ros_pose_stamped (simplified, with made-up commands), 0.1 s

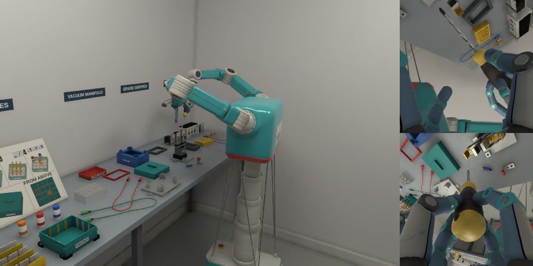R 457 -29 1193, 1 48 -88, -100 -6 -5, 22, tips 0 -15 123, 20 0 122, 0 21 122, -19 0 122. L 442 63 1183, 0 -64 -77, 100 0 0, 60, tips 0 37 123, 95 0 110, 0 -36 123, -93 0 111. Base. Camera -329 1670 1549, 36 -89 -27, -92 -39 4
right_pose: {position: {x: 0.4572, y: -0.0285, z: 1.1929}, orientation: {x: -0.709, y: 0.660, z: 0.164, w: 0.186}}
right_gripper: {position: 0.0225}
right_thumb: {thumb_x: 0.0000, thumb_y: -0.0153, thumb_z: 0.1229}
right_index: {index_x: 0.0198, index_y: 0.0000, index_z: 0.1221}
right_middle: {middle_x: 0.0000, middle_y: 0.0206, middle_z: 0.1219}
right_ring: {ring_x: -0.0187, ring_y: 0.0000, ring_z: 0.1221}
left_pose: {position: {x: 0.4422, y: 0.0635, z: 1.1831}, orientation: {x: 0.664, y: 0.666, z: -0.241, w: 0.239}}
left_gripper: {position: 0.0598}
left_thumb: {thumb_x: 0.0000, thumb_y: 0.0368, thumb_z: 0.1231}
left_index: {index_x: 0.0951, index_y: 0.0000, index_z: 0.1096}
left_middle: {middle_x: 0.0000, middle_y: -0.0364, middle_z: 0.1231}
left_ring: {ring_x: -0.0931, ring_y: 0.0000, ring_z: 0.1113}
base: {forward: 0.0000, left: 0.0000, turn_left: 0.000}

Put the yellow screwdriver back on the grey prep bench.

right_pose: {position: {x: 0.4508, y: -0.0252, z: 1.1787}, orientation: {x: -0.786, y: 0.522, z: 0.181, w: 0.276}}
right_gripper: {position: 0.0074}
right_thumb: {thumb_x: 0.0030, thumb_y: 0.0157, thumb_z: 0.0998}
right_index: {index_x: -0.0222, index_y: -0.0010, index_z: 0.0846}
right_middle: {middle_x: 0.0090, middle_y: -0.0194, middle_z: 0.0909}
right_ring: {ring_x: 0.0164, ring_y: -0.0010, ring_z: 0.0941}
left_pose: {position: {x: 0.4434, y: 0.0619, z: 1.1801}, orientation: {x: 0.662, y: 0.668, z: -0.240, w: 0.240}}
left_gripper: {position: 0.0602}
left_thumb: {thumb_x: 0.0000, thumb_y: 0.0371, thumb_z: 0.1235}
left_index: {index_x: 0.0966, index_y: 0.0000, index_z: 0.1082}
left_middle: {middle_x: 0.0000, middle_y: -0.0367, middle_z: 0.1231}
left_ring: {ring_x: -0.0981, ring_y: 0.0000, ring_z: 0.1068}
